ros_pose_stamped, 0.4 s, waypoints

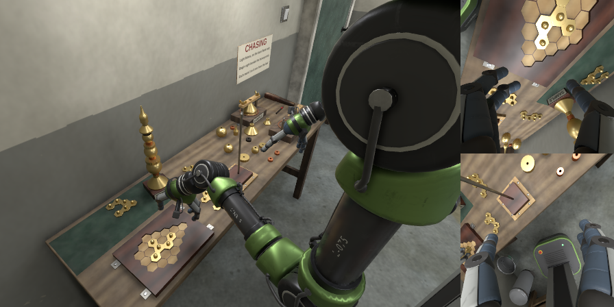R 474 -122 213, 32 6 -95, -32 -93 -17, 126, tips 0 -75 146, 12 74 147, -12 74 147. L 528 275 98, 26 5 -97, 65 73 21, 84, tips 0 57 145, 12 -54 147, -12 -35 147. Base. Camera 22 461 736, 63 -48 -61, -59 -80 2
right_pose: {position: {x: 0.4737, y: -0.1218, z: 0.2134}, orientation: {x: -0.971, y: 0.175, z: -0.153, w: 0.057}}
right_gripper: {position: 0.1261}
right_thumb: {thumb_x: 0.0000, thumb_y: -0.0749, thumb_z: 0.1456}
right_index: {index_x: 0.0115, index_y: 0.0736, index_z: 0.1467}
right_middle: {middle_x: -0.0115, middle_y: 0.0736, middle_z: 0.1467}
left_pose: {position: {x: 0.5281, y: 0.2749, z: 0.0984}, orientation: {x: 0.362, y: 0.923, z: 0.069, w: 0.113}}
left_gripper: {position: 0.0843}
left_thumb: {thumb_x: 0.0000, thumb_y: 0.0572, thumb_z: 0.1453}
left_index: {index_x: 0.0115, index_y: -0.0538, index_z: 0.1470}
left_middle: {middle_x: -0.0115, middle_y: -0.0346, middle_z: 0.1468}
base: {forward: 0.0000, left: 0.0000, turn_left: 0.000}

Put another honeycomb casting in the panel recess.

right_pose: {position: {x: 0.4740, y: -0.1219, z: 0.2133}, orientation: {x: -0.971, y: 0.175, z: -0.153, w: 0.057}}
left_pose: {position: {x: 0.5628, y: 0.1588, z: 0.0956}, orientation: {x: 0.589, y: 0.800, z: 0.061, w: 0.099}}
left_gripper: {position: 0.0844}
left_thumb: {thumb_x: 0.0000, thumb_y: 0.0572, thumb_z: 0.1451}
left_index: {index_x: 0.0115, index_y: -0.0539, index_z: 0.1469}
left_middle: {middle_x: -0.0115, middle_y: -0.0347, middle_z: 0.1467}
base: {forward: 0.0002, left: -0.0001, turn_left: 0.000}
